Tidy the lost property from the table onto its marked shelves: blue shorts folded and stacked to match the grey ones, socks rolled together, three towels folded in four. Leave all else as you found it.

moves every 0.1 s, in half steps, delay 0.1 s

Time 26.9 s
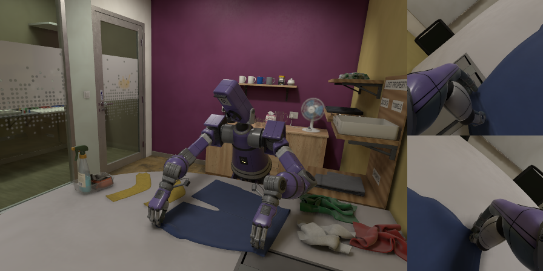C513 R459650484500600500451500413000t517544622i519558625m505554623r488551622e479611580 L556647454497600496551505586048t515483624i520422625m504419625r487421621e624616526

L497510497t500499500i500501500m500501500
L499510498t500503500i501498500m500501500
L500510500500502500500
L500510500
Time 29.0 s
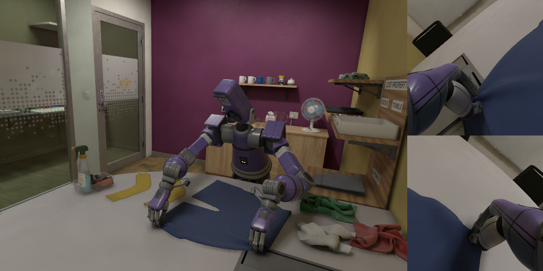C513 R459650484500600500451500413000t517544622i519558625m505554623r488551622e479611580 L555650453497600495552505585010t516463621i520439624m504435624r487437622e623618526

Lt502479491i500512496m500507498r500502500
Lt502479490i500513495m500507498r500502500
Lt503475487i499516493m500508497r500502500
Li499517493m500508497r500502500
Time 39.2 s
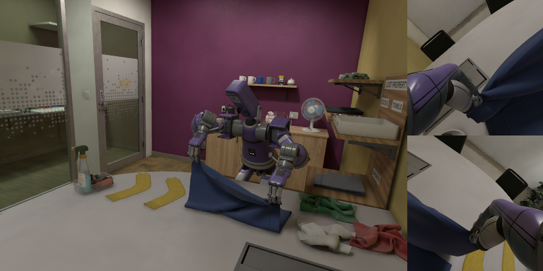C513 R497598542500600500443500418000t517544622i519558625m505554623r488551622e497577631 L577621486497600496557505582000t521455622i520440626m504448623r487450622e632598565

hold
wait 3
R514514523498500501500 L510502511498500501500
R531528544 L520504521495500504500
R536532555497502503500 L525504527493500505500
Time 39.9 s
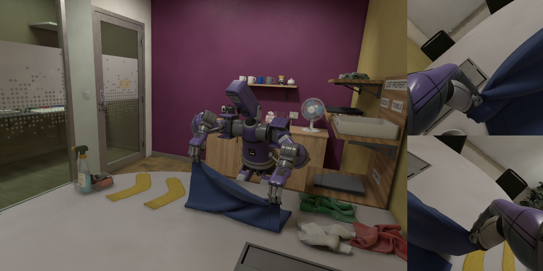C513 R498599543500600499444499417000t517544622i519558625m505554623r488551622e495579632 L578621486497600495557506582000t521455622i520440626m504448623r487450622e633599566

R536530555 L523504528495500504500
R535530558498502501500 L523510528495500504500
R536524559498502501500 L523512530495500504500
R538520561496502501500e478516527 L525514534495502504500
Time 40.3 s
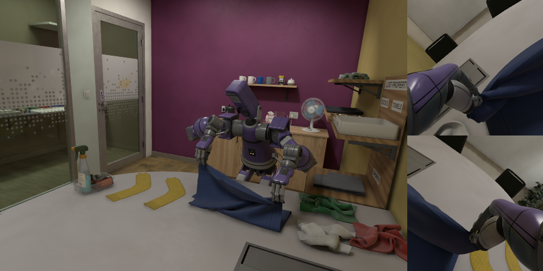C513 R506606555498600497443496418000t517544622i519558625m505554623r488551622e488586639 L583622492493599491556512582000t521454622i520440626m504448623r487450622e644605569

R538522561499502503500 L525512534495502504500
R535526558499502503500 L522514532495502504500
R534532554499502503500 L520520531495502504500
R533532552498502501500 L521522529495500504500
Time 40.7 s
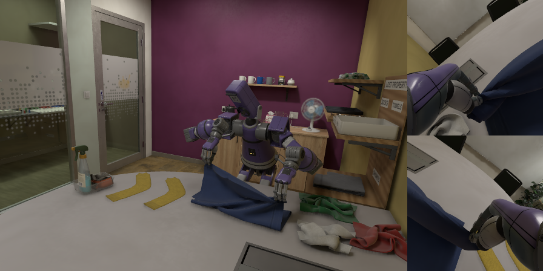C513 R514611567496600494442493419000t517544622i519558625m505554623r488551622e484591644 L588625499490599486557517581000t521454622i520440626m504448623r487450622e655609574

R533532550498502501500e487506517 L520520527495500504500
R529536547499502503500e488496515 L518522528495502504500
R525538542499502503500e489492512 L517524524495502504500
R525542542498502501500e491494512 L516526522495502504500
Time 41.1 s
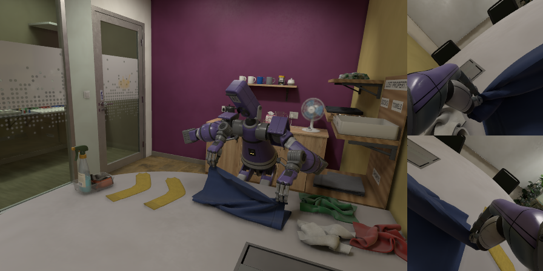C513 R520618578494599492441490420000t517544622i519558625m505554623r488551622e482593648 L591629505487598482557522579000t521454622i520440626m504448623r487450622e665612579

R525540542496502501500e496504508 L516526522495500504500
R521538535497502503500 L514524521495500504500
R518542528 L512526515495502504500
R517542524501502502500 L511526513495502504500
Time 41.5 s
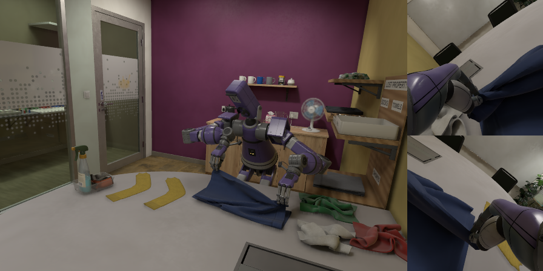C513 R526626586492599489440486421000t517544622i519558625m505554623r488551622e481594650 L595635509484596478556527578000t521454622i520440626m504448623r487450622e673612585

R515542524499502503500 L509526514495500504500t500469482
R512538521 L508524510497500503500
R508536516498502501500 L506524506497500503500
R507538513498502501500 L506524506497500503500i499528487e515496512
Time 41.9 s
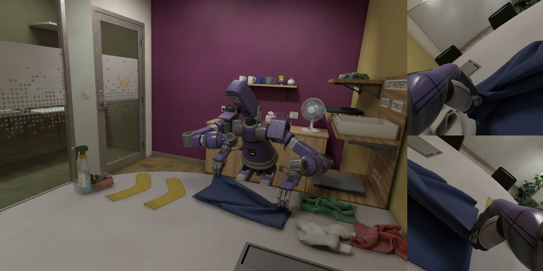C513 R529635591490599488439485422000t517544622i519558625m505554623r488551622e482600650 L596640512481595475556531577000t521454622i520440627m504448623r487450622e677613589

R507534513499500503500 L505522507497500503500
R505522509499500503500 L503512503496500501500
Re500498500
hold
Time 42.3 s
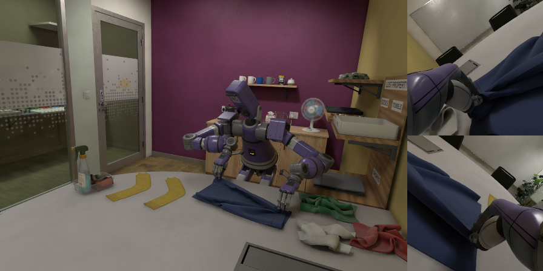C513 R530642593489599487439483423000t517544622i519558625m505554623r488551622e483604651 L597644513480594473556534576000t521454622i521440627m504448623r487450622e679612591

hold
hold
hold
R497504503 L501500502
R494510506 L501502504
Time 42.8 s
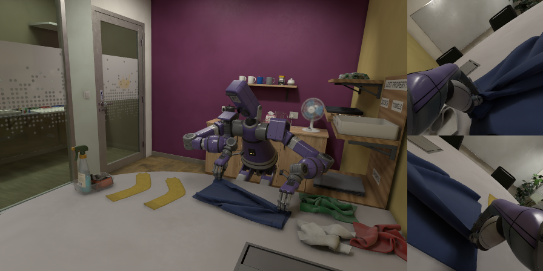C513 R530642593489599487439483423000t517544622i519558625m505554623r488551622e482604651 L597644513480594472556534576000t521454622i521440627m504448623r487450622e679612591

R492514507 L501502504
R492514507500498500500i500476489 L501502502
R496508506t502522490i500481493m500494498r500502500 L501502502t498478488i499522491m500505498r500498500
R499502504t499504498i501492497m499501500r499506500 Lt495496498i500511496m500499501r500495500
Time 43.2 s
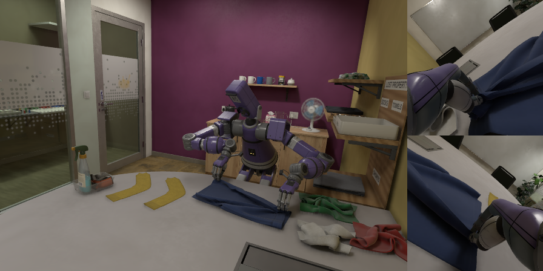C513 R529644594489599487439483422000t517544622i520558625m505554623r488551622e481605653 L597644514480594472556534575000t521454622i521440627m504448623r487450622e680612592

R501498504t498489502i501502499m499507501r500508499 L503500501t494512502i500500499m500491502r500489500
R501498504t498490502i501500499m499505501r500506500 L503500503t493510502i499503499m500495501r500494500
Rt497484502i500507500m500510501r500509500 Lt493515502i499496499m500491501r500492500
R503500501t499493501i500504501m500504501r500504500 L501500502t497508501i499499499m500497500r500498500
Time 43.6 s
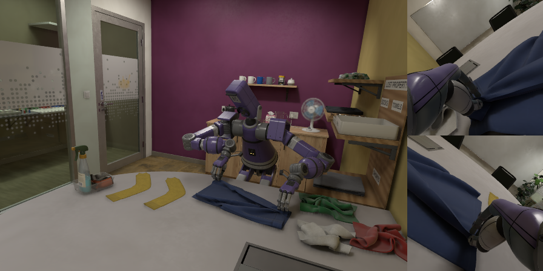C513 R529645595489599487439483422006t516537623i521558624m504559625r488558621e481605654 L598645514480594472556534576006t517462624i521441626m504441625r487441622e680612592

R503500503t499492501i500508501m500508501r500508500 L501498502t499508500i500493500m500493500r500493500
Rt500498500i500503500m500502500r500503500 L501498504t501500500i500498501m500499500r500498500
R501498502t500494500i500507500m500507500r500508500 L501500504t501505500i500493500m500494500r500493500
R501498502t500499500i500501500m500501500r500501500 L501500504t501501500i500498500m500498500r500498500
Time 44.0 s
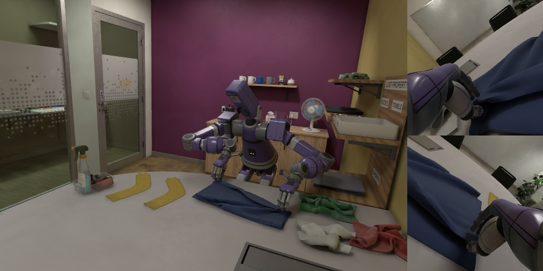C513 R529644595489599487439483422024t515527625i521566625m504566626r488566621e481605654 L598644515480594472556534576021t514471624i521436626m504435625r487435622e681611592

Rt500494500i500506500m500506500r500506500 Lt500507500i500493500m500493500r500493500
R503500501t500498500i500502500m500501500r500502500 L503500501t500501500i500499500m500499500r500499500
R503500503t500493500i500507500m500507500r500507500 L503500501t500506500i500494500m500494500r500494500
Rt500498500i500502500m500501500r500501500 L501500504t500501500i500499500m500499500r500499500
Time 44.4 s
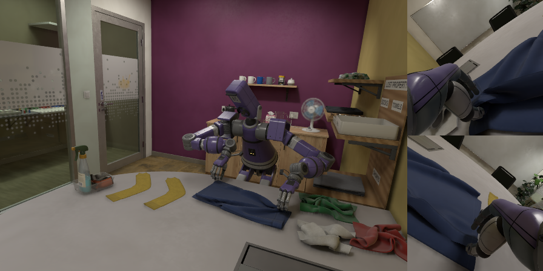C513 R529644596489599487439483422033t515523624i521571625m504571626r488572621e481605653 L598644515480594472556534576030t515476625i521431626m504430626r487430622e681611592

R501500502t500494500i500506500m500506500r500506500 L501498504t500507500i500493500m500494500r500493500
R501496502t500498500i500501500m500501500r500501500 L501496502t500502500i500499500m500499500r500499500
R501480502501500497500t500493500i500506500m500507500r500507500 L501478502505500496500t500507500i500494500m500494500r500494500
R501460502t500498500i500501500m500501500r500501500e499472490 L503460503509500495500t500501500i500499500m500499500r500499500
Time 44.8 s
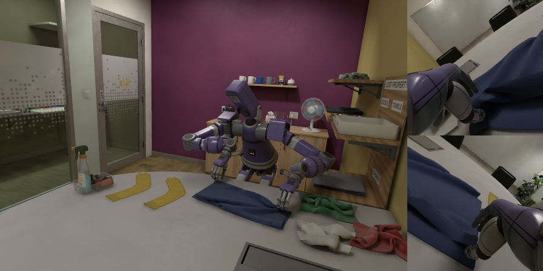C513 R530644596489599487439483422043t515518624i521576625m504576626r487576621e481605653 L599644516480594472556534576039t515480625i521426626m504426626r487425622e682610593

R501452502503500497500t501494500i500506500m500506500r500506500e495456487 L503450503508500493500t500506500i500494500m500494500r500494500
R499450498505500496500t501493500i500507500m500507500r500507500e493444487 L501450504510500492500t500509500i500491500m500491500r500491500
R486446486507500495500i500507500e487432498 L489446500510500492500
R474442473507498495500t500496500e487432507 L477444495511500494500
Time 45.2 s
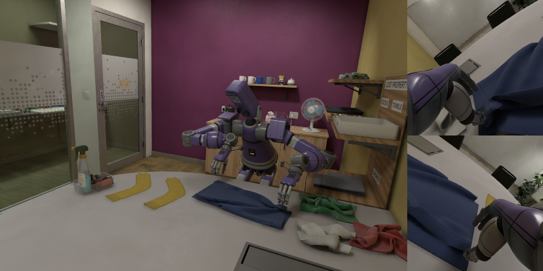C513 R530635597492599489439486422054t515512625i521582625m504582626r487582622e480597651 L599635517484596478557527578051t515486625i521420626m504420626r487419622e681606589

R469442466507498495500e487446511 L471442491511500494500
R469444466509498495500e491460510 L471444491510500492500
R469442466508496493500 L471442491508500493500
R469440466506496494500 L472440493508500493500
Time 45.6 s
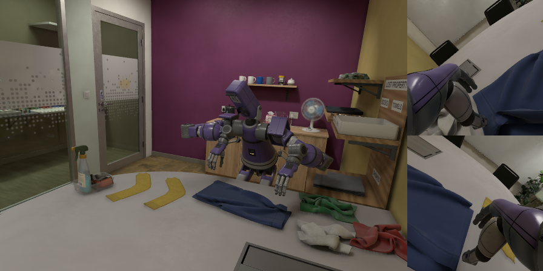C513 R524623590495600494440493421062t515508625i521585625m504585626r487586621e478585653 L594623515489598486558518579061t515491625i521415626m504415626r487414622e671607581

R469440466507498495500 L472440493508500493500
R470446470507498495500 L474446492508500493500
R483466481 L485466493
R494488494 L495488498502498499500
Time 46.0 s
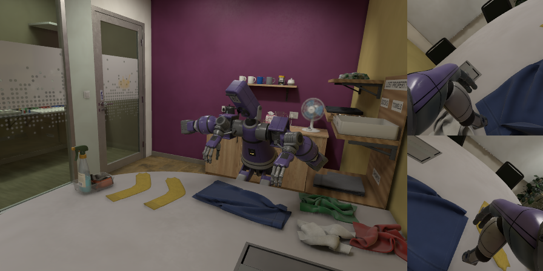C513 R518610584500600500441500419062t515508625i521585625m504585626r487586621e477579654 L589610514494600492559510580061t515491625i521415626m504415626r487414622e659603573

hold
L500500500500500500500
hold
hold
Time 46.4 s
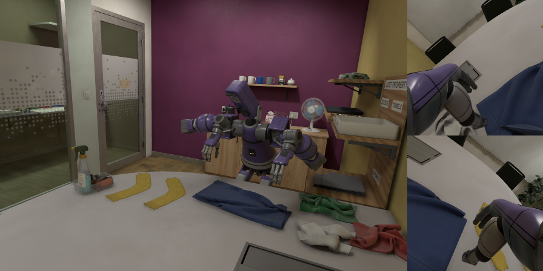C513 R517608583500600500441500419062t515508625i521585625m504585626r487586621e478578654 L588609514495600493559508581061t515491625i521415626m504415626r487414622e657603572

hold
R513528506t500503500i500499500m500499500r500497500 L510526505502500499500t500502500i500498500m500498500r500498500
R524554515498498501500t500511499i500494500m500497499r500494500e500522500 L518554509504498499500t500503500i500497500m500497500r500497500
R530566519t500505500i500495500m500495500r500495500 L525566510505498496500t500503500i500497500r500497500
R530562519498498501500t500504500i500495500m500495500r500495500 L523562511505498496500t500503500i500497500m500497500r500497500
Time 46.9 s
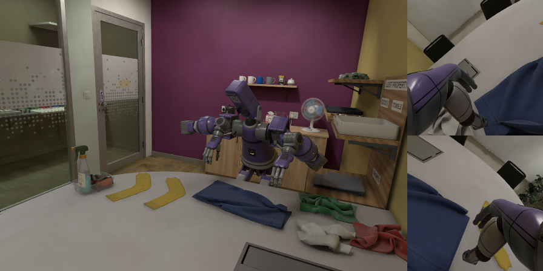C513 R519614584500600499442499419057t515512624i521584625m504584625r487583621e477581653 L590614515496600495558507581064t515493625i521413626m504413626r487413622e660605574

R530564519498498501500t500502500i500495500m500495500r500496500 L523564511505498496500t500503500
R530564519499498503500t500504500i500495500m500495500r500495500 L522564509505498496500t500504500i500497500m500497500r500497500
R529564517499498503500i500495500m500495500r500495500 L522564509505496496500
R527562516498498501500t500504500i500496500m500495500r500496500e508530493 L520562510m500498500
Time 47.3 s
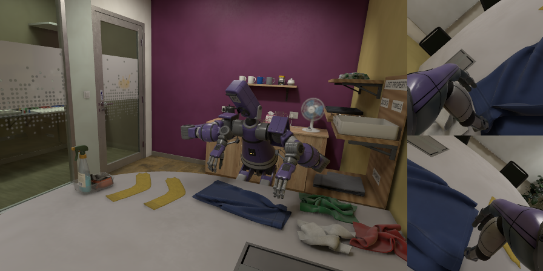C513 R526628588499600498443498418045t515517624i521577625m504578625r487577622e478589652 L595628517499600498557502582071t515496625i521410626m504410626r487410622e666608579

R517550511t500504500m500498500 L513546506504498499500
R506538504t501512498i500493499m500497499 L505530502502500499500
R501532502t499500500i500499500m500499500 L500524500
R500532500t500504499i500497499m500497499 L500526500
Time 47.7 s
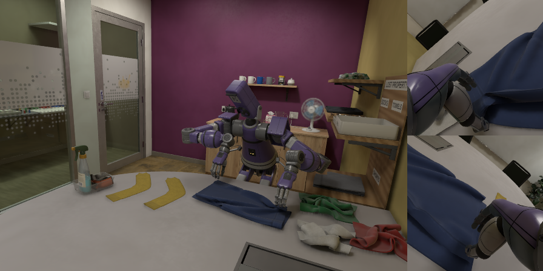C513 R530639591498600497444497417035t515523624i521572625m504574625r488573622e479594652 L598638518500600500556500583074t515498625i521409626m504408626r487408622e669610582

R500530500t499496501i500503501m500500501 L500524500
R500530500i500502500 L500524500
R500530500t500497501 L500524500
R500528500t500501500i500499500m500499500r500498500 L500522500t500499500i500501500m500503500r500502500
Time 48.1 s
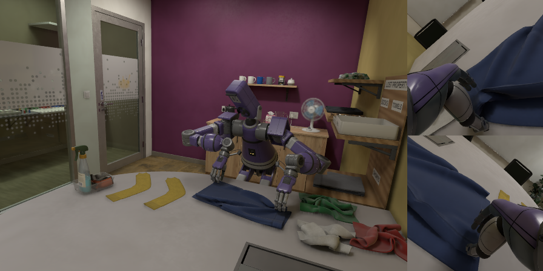C513 R530645591498600497444497417034t515523624i521572625m504572626r488573622e480598653 L598643518500600500556500583074t515498625i521409626m504408626r487408622e670612583

R500518500t500501500 L501512502t500498500m500501500
Rt500502500m500497499r500498500 L501504504t501488500i500506500m500503499r500505500
Rt500504499i500498499r500494500 L503500503t500497500i500503500m500504500
Rt501512498i500494499m500496499 L503500503t500497500i500504500m500505500r500505500
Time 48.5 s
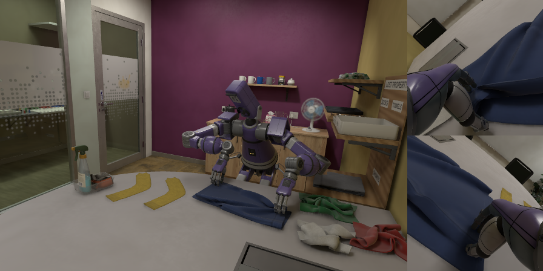C513 R530649591498600497444497417033t515523624i521571625m504572625r488572622e480601653 L598646519500600500556500583069t515495625i521411626m504410625r487411622e670613583

Rt502519495i500490498m500495499 L503498503t500499500i500501500m500501500
Rt502523492i499488497m501493498r500498500 L501498504t500489499i500506500m500502500r500504500
Rt502518494i499490497m501493498r500497500 L501498504t500500499i500501500m500502500r500502500
Rt500507498i500495499m500495499r500496500 L504500505t500497500i500504500m500505500r500505500
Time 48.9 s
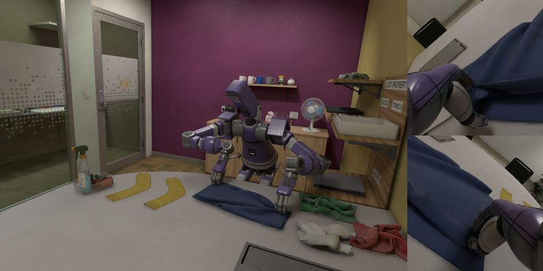C513 R530649591498600497444497417007t517541620i521561623m504566624r488566622e480601653 L599646520500600500556500583059t515489625i521415626m504414625r487416622e671612584

Rt500500501i500498500 Lt500499500i500504500m500505500
Rt500498502m500499501r500497500 L503500503t500496500m500505500r500505500
Rt499496502i500498500r500497500 L503498503t500496500i500505500m500505500r500504500
Rt499495502i500499500m500500501r500497500 L503498503t500496500i500505500m500505500r500505500
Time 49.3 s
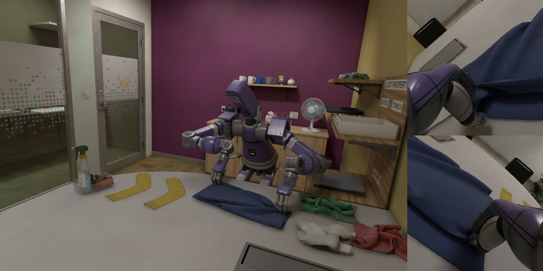C513 R530649591498600497444497417000t516545619i521559623m504561623r488562622e480601653 L599646520500600500556500583051t515486624i521420626m504420625r487421622e672612584

Rt499495502i500500501r500497500 L501498504t500496500i500505500m500505500r500504500
Rt500497502 L501500504t500496500i500506500m500505500r500505500
Rt500500501m500499500 L502500506t500496500i500505500m500505500r500504500
Rt501503499i500498499m500498500r500499500 Lt500496500i500506500m500505500r500505500
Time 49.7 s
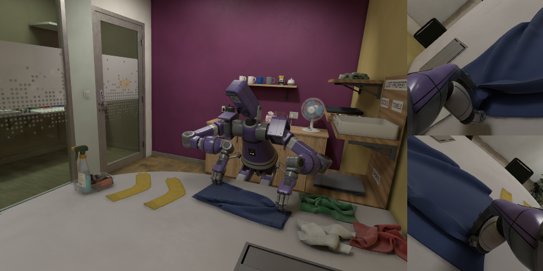C513 R530649591498600497444497417005t515540622i521559624m504561624r488558622e480601653 L600646521500600500556500583040t515481624i521426626m504426625r487426622e673611585

Rt501505499i500496499m500497500r500498500 L503498503t500496500m500505500r500504500
Rt501506498i500496499 L503500503t500496500i500506500m500505500r500505500
Rt501508497i500495499m500497499 L503500503t500496500m500504500
Rt501510496i500493498m500497499r500499500 L501500504t500496500i500505500m500505500r500505500
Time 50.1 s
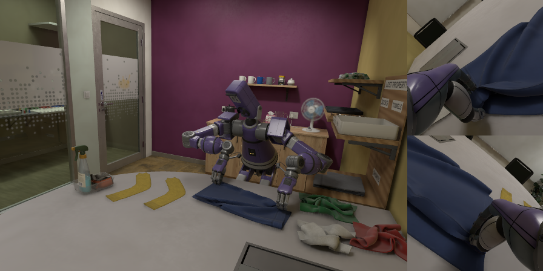C513 R530649591498600497444497417000t516543621i521558624m504558624r488557622e480601653 L600646522500600500556500583029t515477624i521432626m504432625r487432622e674611585

Rm500497499 L502498506t500496500m500504500
Rt501512495i499491497m500497499r500499500 Lt500495500i500505500m500505500r500505500
Rt501514494i499489496m500496499r500499500 L503500503t500495500m500504500
Rt502517492i499487495m500495498r500498500 L503500503t500495500i500506499m500505500r500505500e507490502
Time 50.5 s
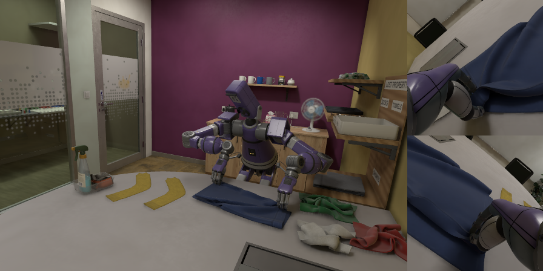C513 R530649591498600497444497417000t516545621i521558624m504556623r488556622e480601653 L601645523500600500556500583019t515472624i521437626m504438625r487437622e675610586

Rt502518491i500486494 L503498503t500495500
Rt503522488i499483493m501494497 L503498503t499495500i500506500m500505500r500506500
Rt504526485i499480492m501492497r500499500 L501500504t499495500i500505500m500505500r500506500
Rt504527484i499480491 L501500504t500495500i500505500m500505500r500506500
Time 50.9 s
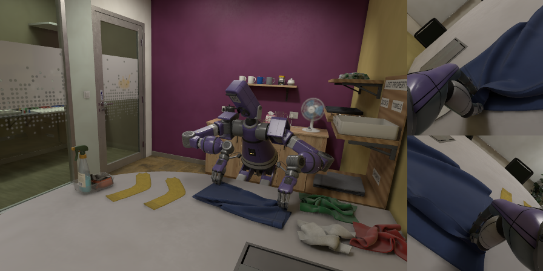C513 R530649591498600497444497417000t516546621i521557624m504555623r488554622e480601653 L601645524500600500556500583008t515466625i521443625m504443625r487443622e676609586

Ri500479491m500492497r500499500 Lt500495500i500506499m500506500r500506500
Rt505528484i500479490r500499500 Lt500494500i500506499m500506500r500506500
Ri499478490m501491496r500499500 Lt500493499i500506498m500506499
Rt505523486m501490495r500498500 L500500500t501489497m500504498
